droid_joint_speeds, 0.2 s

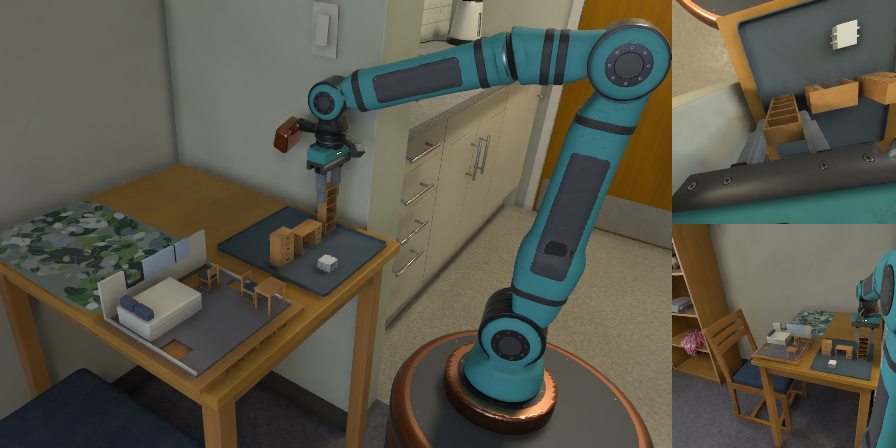R joints -23 -11 121 0 70 11, 489 182 859, 0 0 -100, -21 98 0, 43. Camera -316 978 1395, 61 -63 -48, -70 -72 5

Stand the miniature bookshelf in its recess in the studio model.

[-0.03, -0.06, -0.26, 0.00, 0.32, 0.03, 0.70]
